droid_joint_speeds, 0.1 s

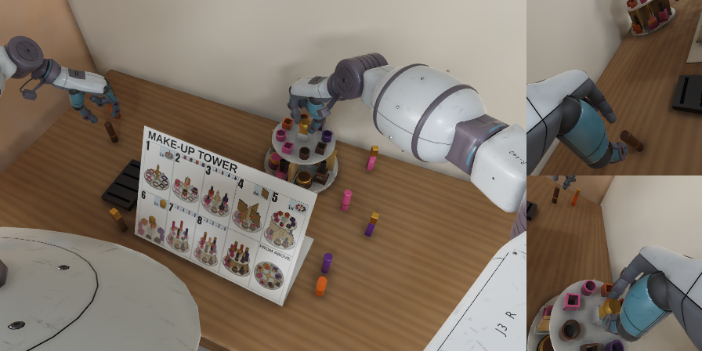R joints 117 28 -105 82 103 -38 -16, 834 40 179, 5 3 -100, 45 89 4, 14, tips 22 33 153, 27 78 155, 9 56 78. L joints 105 77 -98 76 129 -50 -64, 702 603 107, 3 -4 -100, -70 71 -5, 22, tips 22 -28 153, 22 -88 155, 9 -54 92. Torso joints 471. Base. Camera 134 -163 923, 54 25 -80, 40 -91 -1

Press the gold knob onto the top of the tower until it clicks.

[-0.02, 0.00, 0.01, -0.03, 0.01, -0.01, -0.03, 1.00, -0.010, -0.121, 0.035, -0.005, 0.125, 0.045, 0.000, 0.000, 0.000, -0.07, 0.02, -0.04, 0.09, -0.10, 0.23, 0.20, 0.83, 0.005, -0.026, -0.001, 0.006, 0.037, 0.000, 0.000, 0.000, 0.000, 0.000, 0.000, 0.000, 0.00]
